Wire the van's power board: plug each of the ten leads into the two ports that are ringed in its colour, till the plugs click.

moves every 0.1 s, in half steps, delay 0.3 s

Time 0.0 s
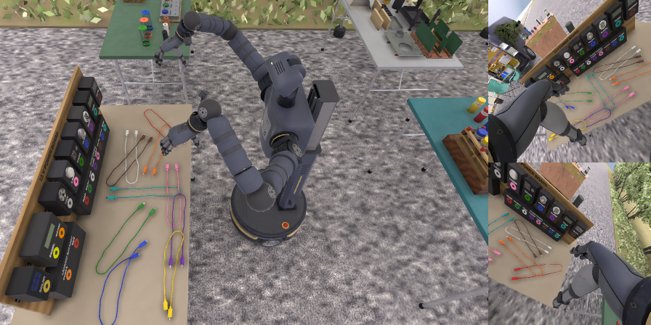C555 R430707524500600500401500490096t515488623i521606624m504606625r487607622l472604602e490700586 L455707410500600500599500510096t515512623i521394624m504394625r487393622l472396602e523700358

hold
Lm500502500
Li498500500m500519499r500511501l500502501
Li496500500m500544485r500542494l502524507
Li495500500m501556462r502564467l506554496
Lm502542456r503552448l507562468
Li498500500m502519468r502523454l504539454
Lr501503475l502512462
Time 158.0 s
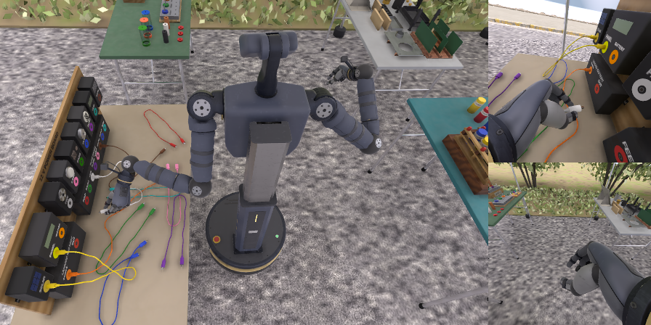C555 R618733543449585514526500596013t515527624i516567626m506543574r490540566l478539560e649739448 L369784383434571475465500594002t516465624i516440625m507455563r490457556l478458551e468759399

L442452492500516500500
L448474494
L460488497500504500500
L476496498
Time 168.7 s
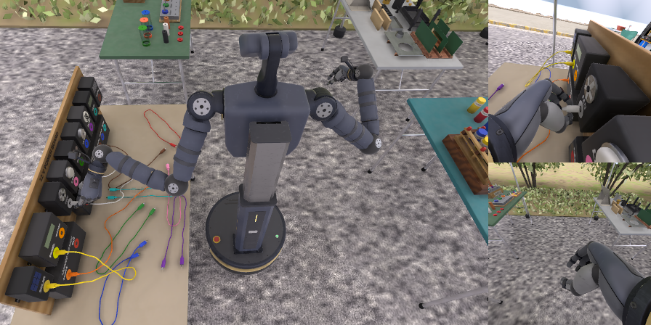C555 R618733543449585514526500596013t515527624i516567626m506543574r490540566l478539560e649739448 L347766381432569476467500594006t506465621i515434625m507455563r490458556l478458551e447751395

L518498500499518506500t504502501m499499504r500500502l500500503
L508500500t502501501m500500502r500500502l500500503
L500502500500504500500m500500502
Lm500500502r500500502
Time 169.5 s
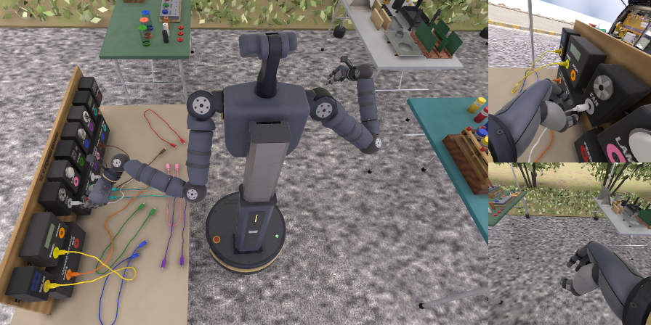C555 R618733543449585514526500596013t515527624i516567626m506543574r490540566l478539560e650739448 L354766381424564494492500600011t514471624i515434625m506457573r490460564l479461558e465750388

L494506499t501494499i501505499
L491510496t500497500i500503500
L493508496t500496500i500504500
L496504499
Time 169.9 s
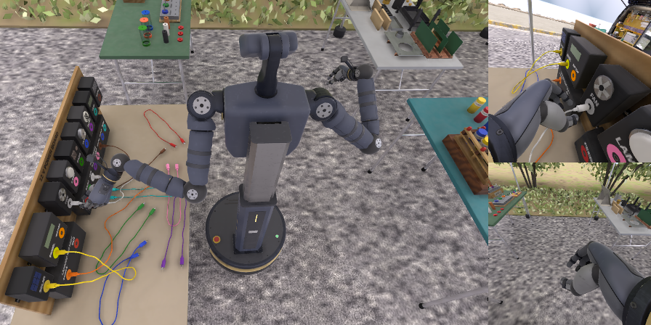C555 R618733543449585514526500596013t515527624i516567626m506543574r490540566l478539560e650739448 L354766381424564493491500600010t515471624i515435625m506457574r490459565l479461559e465750388

Lt500496500i500504500
L498500500t501495499i501505499
L496498499t501486495i502514495m500500497r500500498l500500498
L494496501t500497499i500503499m500499500r499500500l501500500
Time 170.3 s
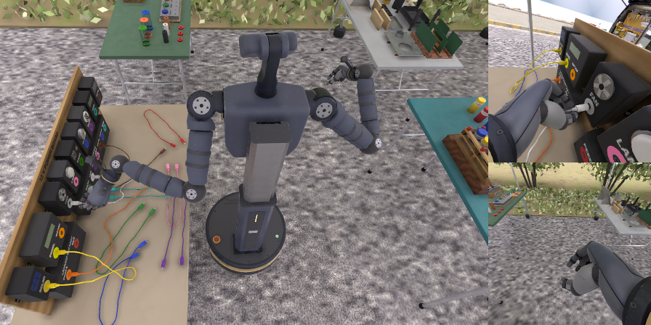C555 R618733543449585514526500596013t515527624i516567626m506543574r490540566l478539560e649739448 L353767380424564493491500600003t515466624i516440625m506457574r490459566l479461559e464750388

L491494502t501493498i501507498m500500498r500500498l500500498
L487494503t502487495i502513495m500500497r500500497l501500497
L485496503t503478491i504522490
L481498502t505474487i506527486m500500497r500500497
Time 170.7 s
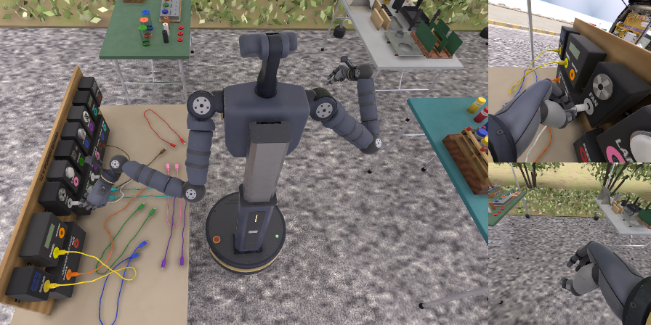C555 R618733543449585514526500596013t515527624i516567626m506543574r490540566l478539560e649739448 L352767380424564493491500600000t515462623i516444625m506456572r490460564l479461558e463750388

L477500503t505474488m500500497r500500497l500499498
L474500506m500500497l500499498
L470500507m500500497r500500497l500499498
L467500509i506528486m500500497r500499497l500499498
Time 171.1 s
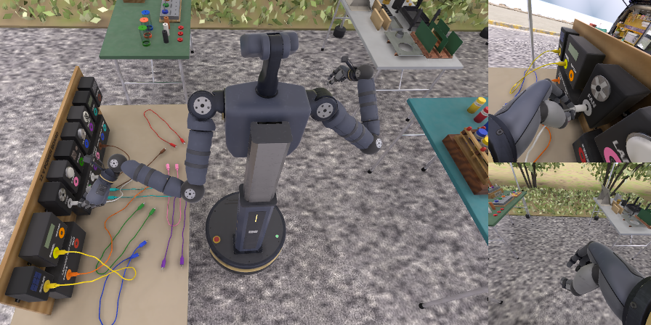C555 R619733543449585514526500596013t515527624i516567626m506543574r490540566l478539560e650739448 L352766380424565493491500600000t513460623i516444625m506456570r490460561l479461556e462750388

L466502513
Lm500500497l500499498
R490496500 Lm500499498r499499499
hold
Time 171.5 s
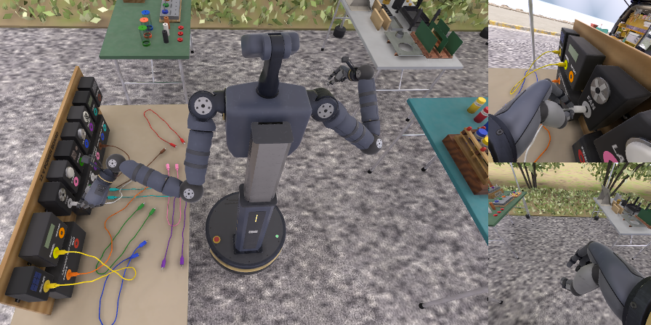C555 R619733543449585514526500597013t515527624i516567626m506543574r490540566l478539560e649739449 L351766379424565492489500599000t510459622i516443625m506456566r490459558l479460553e460750389

hold
L467504517t508476489m500500499r500499499
L466506521
hold
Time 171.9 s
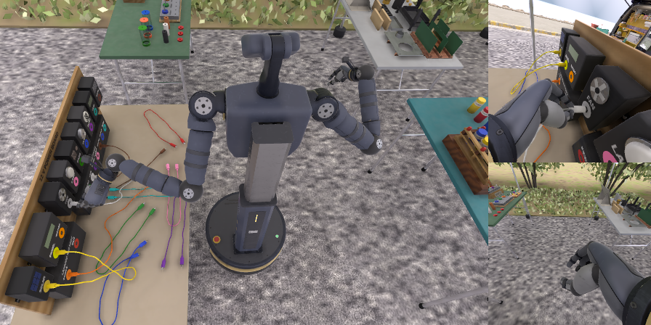C555 R620733543449585514526500597013t515527624i516567626m506543574r490540566l478539560e649739448 L351766379425565492489500599000t510458622i516443625m507455563r490458557l478459551e460750389

R487498503 L473506510
hold
R491496502
R491496502
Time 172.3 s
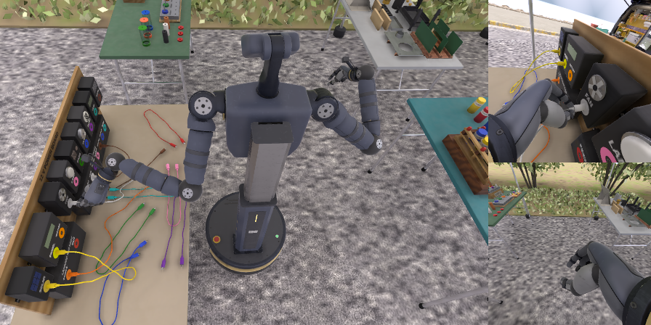C555 R620733543449585514526500596013t515527624i516567626m506543574r490540566l478539560e649739448 L350766381424565492489500599000t511459622i516443625m507455563r490457556l478459551e459750390

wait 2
L484504506e499494496
L493504503e509498498
L493504503e509524525
Le503550556
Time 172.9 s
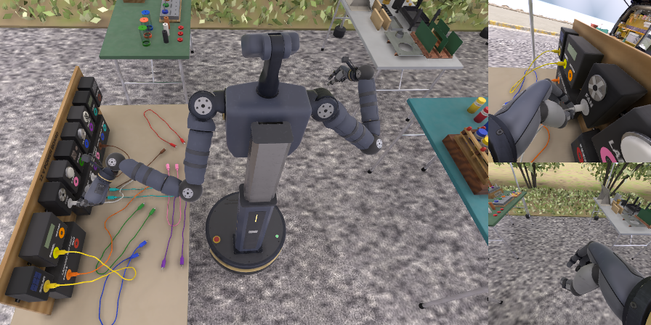C555 R619734543449585514526500596013t515527624i516567626m506543574r490540566l478539560e649739448 L350766381424565492489500599000t511459623i516443625m507455563r490457556l478459551e459750390

L493500504e498560576
Le495558583
Le489552588
Le485544591
